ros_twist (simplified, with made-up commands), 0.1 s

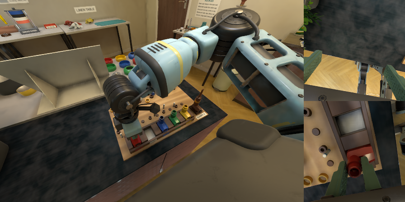R 409 -58 88, 1 0 -100, -100 8 -1, 25. L 438 272 261, 0 0 -100, 0 -100 0, 110. Base. Head -29 48. Camera 223 -38 462, 59 -32 -74, -48 -88 0

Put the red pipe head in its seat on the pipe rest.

right_twist: {linear: {x: 0.001, y: 0.001, z: -0.012}, angular: {x: 0.00, y: 0.00, z: 0.00}}
right_gripper: {position: 0.000}
left_twist: {linear: {x: 0.000, y: 0.000, z: 0.000}, angular: {x: 0.00, y: 0.00, z: 0.00}}
left_gripper: {position: 0.110}
cmd_vel: {linear: {x: 0.000, y: 0.000}, angular: {z: 0.00}}
head: {pan: 0.00, tilt: 0.00}
